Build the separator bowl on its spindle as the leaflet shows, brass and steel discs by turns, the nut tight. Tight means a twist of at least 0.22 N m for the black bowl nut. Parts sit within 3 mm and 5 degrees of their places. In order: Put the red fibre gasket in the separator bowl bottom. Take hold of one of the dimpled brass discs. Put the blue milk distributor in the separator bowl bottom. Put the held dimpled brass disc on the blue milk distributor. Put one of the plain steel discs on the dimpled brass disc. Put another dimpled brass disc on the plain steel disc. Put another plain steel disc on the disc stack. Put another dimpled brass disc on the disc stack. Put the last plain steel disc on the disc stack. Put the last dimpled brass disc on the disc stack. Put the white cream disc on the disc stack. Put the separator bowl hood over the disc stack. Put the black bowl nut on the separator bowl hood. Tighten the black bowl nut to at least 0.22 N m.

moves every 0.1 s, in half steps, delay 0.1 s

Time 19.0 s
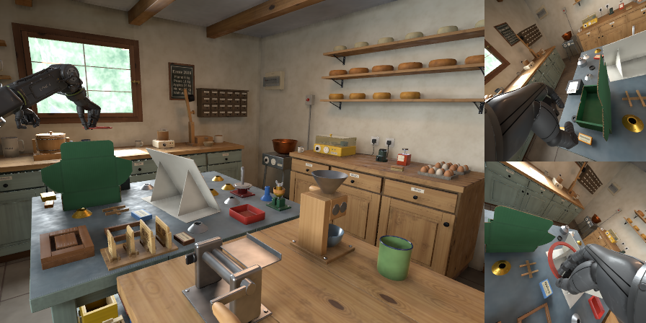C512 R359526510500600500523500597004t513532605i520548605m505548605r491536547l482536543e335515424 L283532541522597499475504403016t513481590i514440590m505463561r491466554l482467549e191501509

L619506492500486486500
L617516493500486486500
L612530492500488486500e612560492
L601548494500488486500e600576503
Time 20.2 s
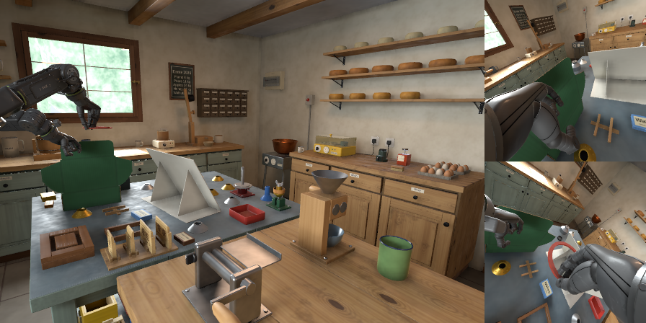C512 R359526510500600500523500597004t513532605i520548605m505548605r491536547l482536543e334516424 L327559538543590503498504400025t513487591i513435591m505464562r492466556l482467550e231530511

L496592499500490490500e500560529
L497590498498490492500e504564522
L497586498498492492500e504562519
L497582498498492492500e503566517
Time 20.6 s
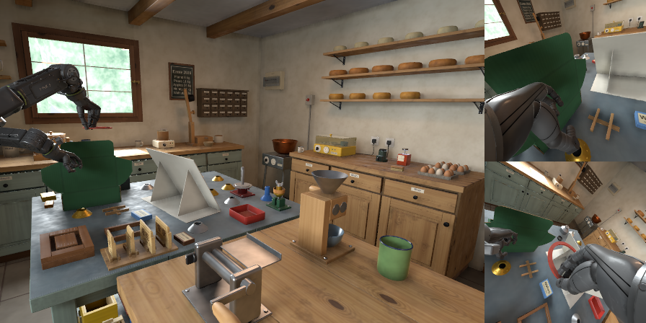C512 R359526510500600500523500597004t513532605i520548605m505548605r491536547l482536543e335515424 L328578538549587505505503400025t513487591i513435591m505464562r492466556l482467550e231540517

L494580498498492492500e501568516
L494578498498492492500e503558509
L496576499498492492500e503562507
L497572498500492493500e506560502
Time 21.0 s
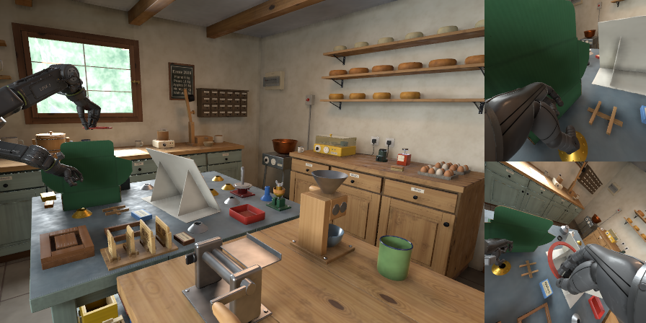C512 R359526510500600500523500597004t513532605i520548605m505548605r491536547l482536543e334516424 L328593538553585507510502401025t513487591i513435591m505464562r492466556l482467550e231551520

L497570498500492493500e506564502
L497568498500492493500e501562498
L497564498498494492500e505562496
L497544498499496494500e499546497
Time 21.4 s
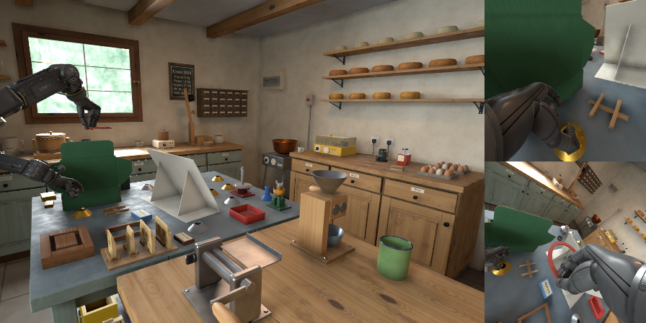C512 R359526510500600500523500597004t513532605i520548605m505548605r491536547l482536543e334516424 L328606538556582509515501401025t513487591i513435591m505464562r492466556l482467550e232561520

Rm499491495
hold
hold
hold
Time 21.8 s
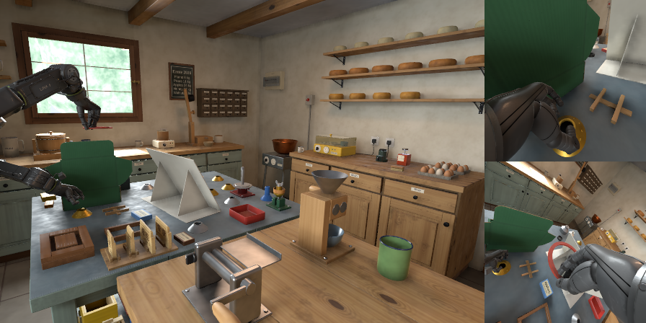C512 R359526510500600500523500597004t513532605i520548605m505547605r491536547l482536543e334516424 L328611538558581510517500401025t513487591i513435591m505464562r492466556l482467550e231567520

hold
hold
L496498499
L494496498
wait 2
L497498501
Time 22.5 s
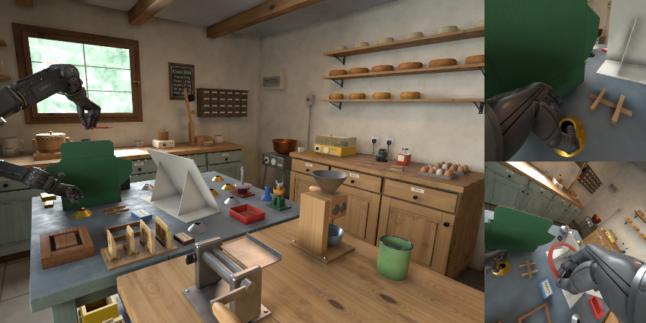C512 R359526510500600500523500597004t513532605i520548605m505547605r491536547l482536543e334516424 L327611538558581510517500401025t513487591i513435591m505464562r492466556l482467550e231567520

hold
hold
L497526501
L497550501e501548491
L497558501
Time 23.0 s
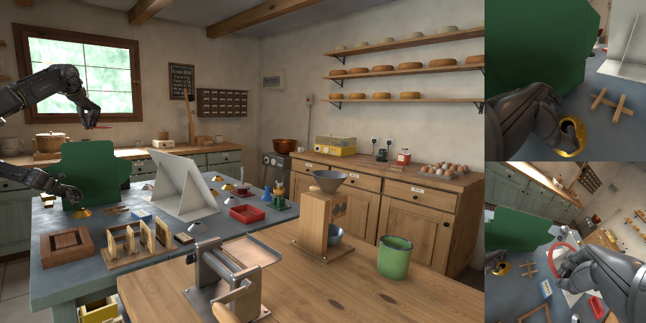C512 R359526510500600500523500597004t513532605i520548605m505547605r491536547l482536543e334516424 L327613538558581510517500401025t513487591i513435591m505464562r492466556l482467550e231567520

L496546499
L497526498
hold
hold
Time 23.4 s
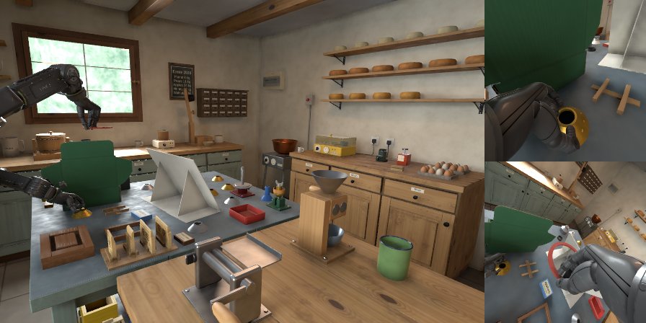C512 R359526510500600500523500597004t513532605i520548605m505547605r491536547l482536543e335516424 L327621539558581510517500401025t513487591i513435591m505464562r492466556l482467550e231575519

hold
Lt500497500i500503500
Lt501495500i501505500
hold
Li501505500
Lt500501500i501505500
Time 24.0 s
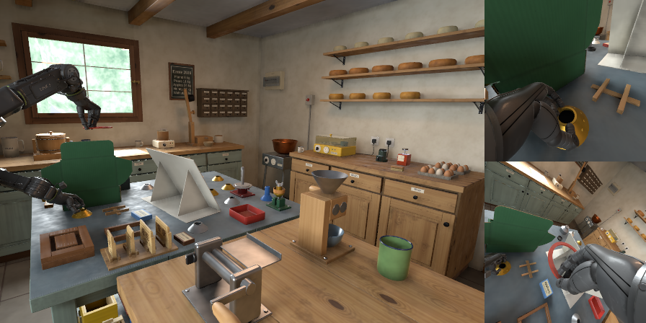C512 R359526510500600500523500597004t513532605i520548605m505547605r491536547l482536543e335516424 L327621538558581510517500401019t514483591i514439591m505464562r492466556l482467550e231575519

Li500502499
Lt499498499i500503499m500500497r500500497l501499498
Rt502516494i498491497m500492496
Lt500495499i500504499
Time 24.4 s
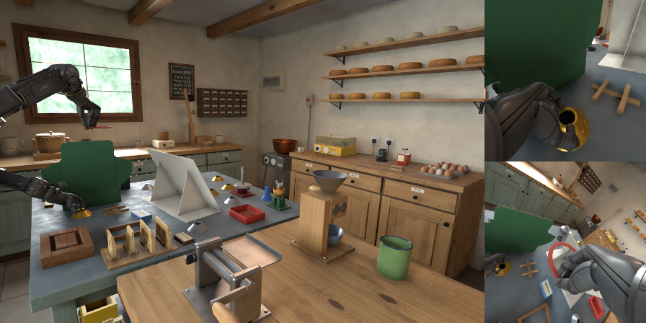C512 R359526510500600500523500597004t513532605i520548605m505547605r491536547l482536543e335516424 L327621538558581510517500401019t514484591i514441591m505464562r492466555l482467550e231575519

Lt500496499i500504499m500500497r500500498l500500498
Lt500497499i500503499r500500498
Ll500500498
Li501504499m500500498r500499498
Lt500496499i501505499l500499499
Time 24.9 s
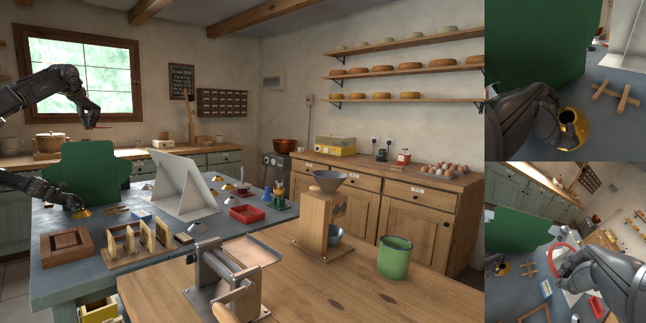C512 R359526510500600500523500597004t513531605i519548605m506547605r491536547l482536543e335516424 L327621538558581510517500401018t514483591i514440591m505463557r492466551l482466546e231575519

L497498501m500499498l500499499
L497488501t499495498r500499498l500499498
L497472501i500506498m500499498
L498444499t499497499i500504499
L498418499500502500500t500498499m500501500l501500500
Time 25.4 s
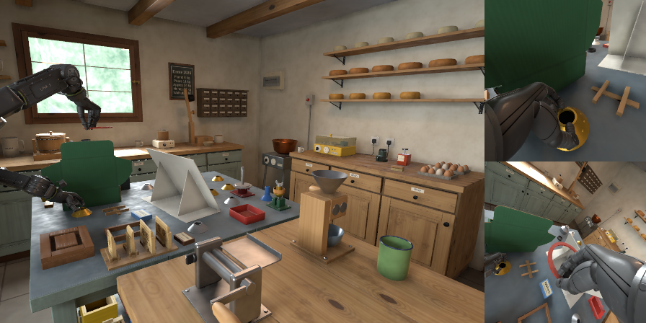C512 R359526510500600500523500597004t513531605i519548605m506547605r491536547l482536543e335516424 L327618539558581510517500401019t514483591i514440592m505462554r492465549l482465544e231574519

L498396499500504500500m500501502r500500501l501501501e495446511
L497382501500504500500r500501502e495424511
L497374501500504500500m500500502l500501502e499410504
L497374498500504500500e496402499
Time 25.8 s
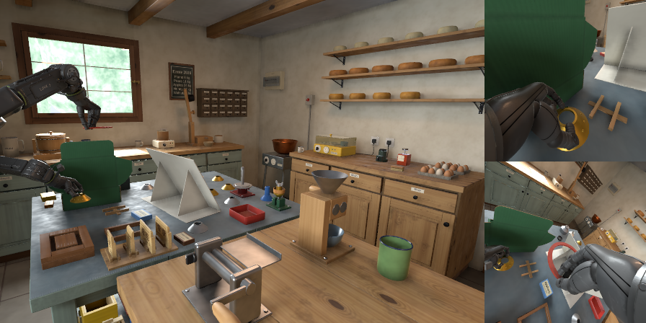C512 R359526510500600500523500597004t513531605i519548605m506547605r491536547l482536543e334516424 L327600539558581509515500401018t514483591i514440592m505463556r492465550l482466545e230565521

L497374498500506500500e497404493
Rm499493497 L497376498500506500500e496408488
L497380501e495416482
L497382501500504500500e497418476
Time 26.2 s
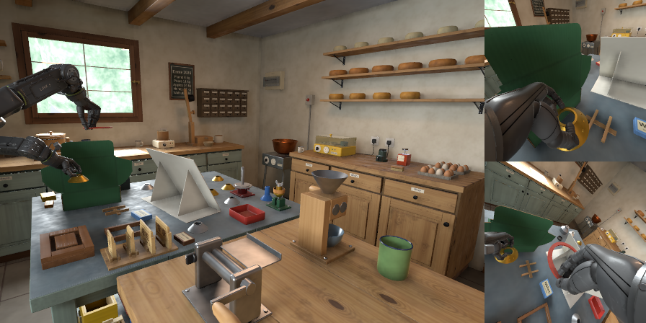C512 R359526510500600500523500597004t513532605i519548605m506547605r491536547l482536543e335516424 L327579539558581507512500401018t514483591i514440592m505463557r492465550l482467546e229548521

L497382501500504500500e498430474
L497382498500506500500e499438473
L497384498e502436465
L494382498501504498500e503440463
